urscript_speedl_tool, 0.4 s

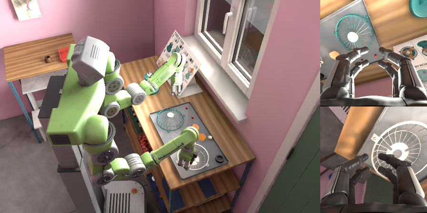R 143 1413 875, 0 100 0, 53 0 85, 21, tips 18 -19 147, 18 19 147, -18 19 147, -18 -19 147. L 94 1312 1333, -1 100 0, 3 0 100, 22, tips 18 19 147, 18 -19 146, -18 -19 147, -18 19 147. Base. Camera 1486, 0 74 68, 100 0 0

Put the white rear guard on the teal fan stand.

speedl(in_tool([-0.001, 0.001, 0.001, 0.00, 0.00, 0.00]), a=5) # right
rq_move(211) # right
set_thumb([0.000, 0.000, 0.000]) # right
set_index([0.000, 0.000, 0.000]) # right
set_middle([0.000, 0.000, 0.000]) # right
set_ring([0.000, 0.000, 0.000]) # right
speedl(in_tool([-0.150, -0.227, 0.000, 0.00, 0.00, 0.32]), a=5) # left
rq_move(211) # left
set_thumb([0.000, 0.000, 0.000]) # left
set_index([0.000, 0.000, 0.000]) # left
set_middle([0.000, 0.000, 0.000]) # left
set_ring([0.000, 0.000, 0.000]) # left
set_base([0.000, 0.000, 0.000])
